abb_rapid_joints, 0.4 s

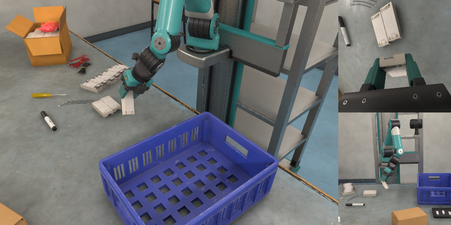R joints -24 36 130 35 9 118, 607 -98 869, 26 -51 -82, -93 10 -35, 40. Torso joints 643. Camera 1024 659 1394, -51 -63 -59, -77 63 -1
MoveAbsJ [-23.9,36.3,130.4,35.3,9.2,118.0], vmax, fine, tool0;
g_MoveTo 40.0;
Set_torso [643.3];

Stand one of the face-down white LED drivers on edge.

MoveAbsJ [-37.5,41.8,132.6,45.4,17.9,119.3], vmax, fine, tool0;
g_MoveTo 0.2;
